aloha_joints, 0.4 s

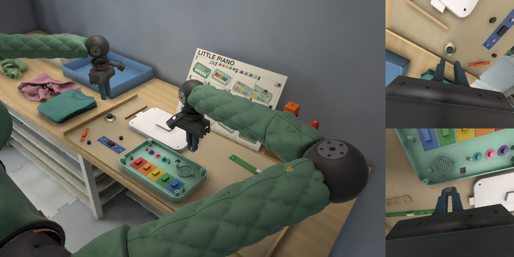R joints 109 33 -105 114 102 -80 74, 670 -27 99, 0 0 -100, -7 100 0, 11. L joints 124 72 -118 118 -80 89 -25, 645 432 128, 0 0 -100, -93 -38 0, 22. Torso joints 460. Camera 33 -596 802, 60 54 -59, 67 -74 1
[2.156, 1.251, -2.062, 2.054, -1.391, 1.548, -0.429, 0.20, 1.895, 0.570, -1.825, 1.987, 1.780, -1.395, 1.298, 0.10, 0.460]

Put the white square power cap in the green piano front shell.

[2.157, 1.249, -2.061, 2.054, -1.390, 1.549, -0.427, 0.20, 1.861, 0.498, -1.835, 2.013, 1.743, -1.350, 1.400, 0.00, 0.459]
